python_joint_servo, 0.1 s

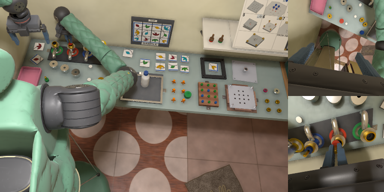R joints 39 22 -46 90 42 -103 53, 795 -98 935, -1 0 -100, 17 99 0, 8. L joints 164 -2 -140 135 -17 33 -126, 444 -36 1347, 0 0 -100, 0 -100 0, 110. Torso joints 895. Camera -303 -366 2200, 47 -10 -88, -11 -99 6
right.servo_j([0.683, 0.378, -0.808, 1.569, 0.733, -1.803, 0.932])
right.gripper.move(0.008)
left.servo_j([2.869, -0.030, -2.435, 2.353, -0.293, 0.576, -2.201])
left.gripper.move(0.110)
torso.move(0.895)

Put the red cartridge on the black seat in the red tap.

right.servo_j([0.692, 0.365, -0.812, 1.536, 0.724, -1.785, 0.921])
right.gripper.move(0.000)
left.servo_j([2.870, -0.030, -2.434, 2.354, -0.293, 0.576, -2.200])
